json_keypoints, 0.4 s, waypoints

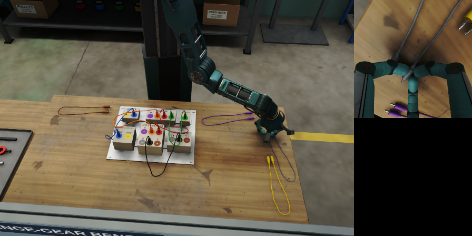R 306 375 843, 0 2 -100, 3 -100 -2, 11, tips 0 -17 136, 9 5 135, -12 7 134. Base. Camera 962 -138 1866, -63 11 -77, 17 99 0
{"arm": {"points": [305.8, 372.6, 962.8, 305.5, 390.1, 843.1, 306.4, 359.1, 842.5], "thumb": [0.0, -17.2, 136.0], "index": [9.4, 5.4, 134.6], "middle": [-11.7, 6.7, 134.4]}, "base": [0.0, 0.0, 0.000]}

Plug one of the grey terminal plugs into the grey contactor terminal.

{"arm": {"points": [304.1, 372.6, 974.9, 304.3, 382.1, 854.9, 305.1, 362.1, 855.0], "thumb": [0.0, -11.3, 132.3], "index": [7.4, 2.4, 133.5], "middle": [-8.7, 2.7, 132.9]}, "base": [-0.1, 0.0, 0.000]}
